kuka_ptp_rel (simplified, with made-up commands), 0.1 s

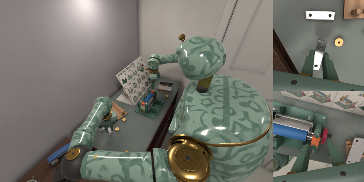R joints 98 74 -84 122 -126 113 -15, 415 -339 939, 0 1 -100, 44 -90 -1, 39. L joints 96 28 -94 97 116 -102 67, 507 106 872, 1 1 -100, -56 -83 -1, 18. Torso joints 259. Base. Camera 125 425 1514, 40 -69 -61, -88 -48 -3

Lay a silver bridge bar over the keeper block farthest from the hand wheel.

R: PTP_REL {A1 0.76, A2 0.01, A3 -0.29, A4 -0.81, A5 0.36, A6 0.75, A7 -5.33}
L: PTP_REL {A1 1.66, A2 -3.25, A3 -0.67, A4 -0.15, A5 1.23, A6 0.29, A7 5.55}
L: GRIP(10.2)
